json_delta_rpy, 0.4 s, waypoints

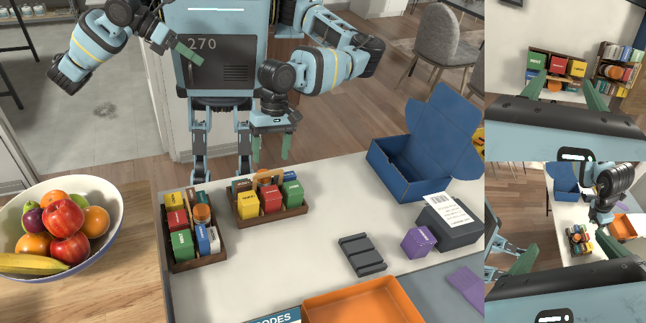R 351 -43 394, 8 81 -58, 91 18 38, 110. L 532 153 213, 27 -2 -96, 26 -96 9, 70. Base. Camera 1174 62 786, -73 2 -68, 1 100 1

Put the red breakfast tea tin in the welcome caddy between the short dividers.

{"right": {"position": {"x": -0.1, "y": -0.1, "z": 0.1}}, "left": {"position": {"x": -46.5, "y": -38.6, "z": 68.6}, "rotation": {"roll": -4.6, "pitch": -2.0, "yaw": -0.3}, "grip": 0.82}, "base": {"forward": 0.1, "left": -0.1, "turn_left": 0.0}}
